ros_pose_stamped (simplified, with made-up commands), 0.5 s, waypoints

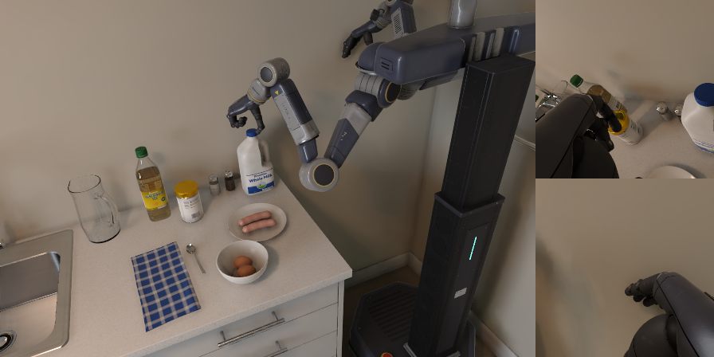R 421 58 417, 2 6 -100, 89 46 5, 96, tips 15 -12 123, 21 106 124, 4 106 125, -13 107 122, -28 104 102. L 260 557 326, 7 -2 -100, -71 -70 -4, 37, tips 16 -8 119, 16 -78 110, 6 -44 74, -10 -40 66, -22 -39 59. Camera -809 856 877, 79 -26 -55, -36 -93 -8
right_pose: {position: {x: 0.4211, y: 0.0584, z: 0.4172}, orientation: {x: -0.521, y: -0.853, z: -0.033, w: 0.009}}
right_gripper: {position: 0.0960}
right_thumb: {thumb_x: 0.0149, thumb_y: -0.0120, thumb_z: 0.1231}
right_index: {index_x: 0.0211, index_y: 0.1056, index_z: 0.1242}
right_middle: {middle_x: 0.0039, middle_y: 0.1063, middle_z: 0.1253}
right_ring: {ring_x: -0.0126, ring_y: 0.1067, ring_z: 0.1216}
right_little: {little_x: -0.0280, little_y: 0.1044, little_z: 0.1022}
left_pose: {position: {x: 0.2599, y: 0.5571, z: 0.3264}, orientation: {x: -0.922, y: 0.386, z: -0.037, w: 0.004}}
left_gripper: {position: 0.0375}
left_thumb: {thumb_x: 0.0156, thumb_y: -0.0082, thumb_z: 0.1190}
left_index: {index_x: 0.0161, index_y: -0.0776, index_z: 0.1096}
left_middle: {middle_x: 0.0060, middle_y: -0.0439, middle_z: 0.0743}
left_ring: {ring_x: -0.0097, ring_y: -0.0400, ring_z: 0.0662}
left_little: {little_x: -0.0217, little_y: -0.0393, little_z: 0.0595}

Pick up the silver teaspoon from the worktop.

right_pose: {position: {x: 0.4222, y: 0.0579, z: 0.4163}, orientation: {x: -0.521, y: -0.853, z: -0.033, w: 0.009}}
right_little: {little_x: -0.0281, little_y: 0.1043, little_z: 0.1022}
left_pose: {position: {x: 0.2019, y: 0.6266, z: 0.2669}, orientation: {x: -0.975, y: 0.218, z: -0.038, w: 0.007}}
left_gripper: {position: 0.0165}
left_thumb: {thumb_x: 0.0164, thumb_y: -0.0243, thumb_z: 0.1060}
left_index: {index_x: 0.0169, index_y: -0.0677, index_z: 0.1067}
left_middle: {middle_x: 0.0063, middle_y: -0.0438, middle_z: 0.0743}
left_ring: {ring_x: -0.0095, ring_y: -0.0405, ring_z: 0.0668}
left_little: {little_x: -0.0216, little_y: -0.0394, little_z: 0.0594}
